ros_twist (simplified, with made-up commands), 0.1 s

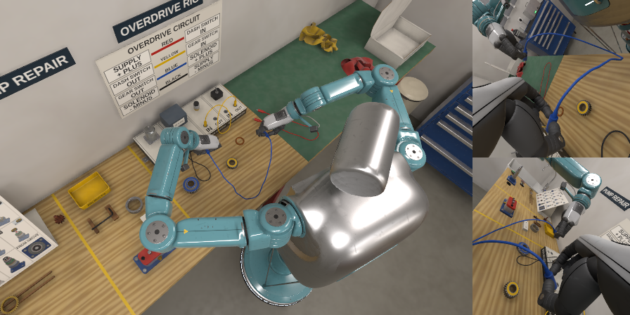R 388 50 244, 11 17 -98, 21 96 19, 2, tips 18 34 106, 19 58 108, 7 45 63. L 432 268 213, 22 -4 -97, 10 100 -2, 2, tips 18 -34 107, 18 -58 108, 7 -45 63. Base. Camera -50 478 1141, 39 -28 -88, -46 -88 8

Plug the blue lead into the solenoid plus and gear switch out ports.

right_twist: {linear: {x: 0.022, y: -0.023, z: 0.079}, angular: {x: 0.00, y: -0.08, z: -0.12}}
right_gripper: {position: 0.000}
right_thumb: {thumb_x: 0.000, thumb_y: 0.000, thumb_z: 0.000}
right_index: {index_x: 0.000, index_y: 0.000, index_z: 0.000}
right_middle: {middle_x: 0.000, middle_y: 0.000, middle_z: 0.000}
left_twist: {linear: {x: -0.063, y: 0.109, z: 0.139}, angular: {x: 0.07, y: -0.07, z: 0.74}}
left_gripper: {position: 0.000}
left_thumb: {thumb_x: 0.000, thumb_y: 0.000, thumb_z: 0.000}
left_index: {index_x: 0.000, index_y: 0.000, index_z: 0.000}
left_middle: {middle_x: 0.000, middle_y: 0.000, middle_z: 0.000}
cmd_vel: {linear: {x: 0.000, y: 0.000}, angular: {z: 0.00}}
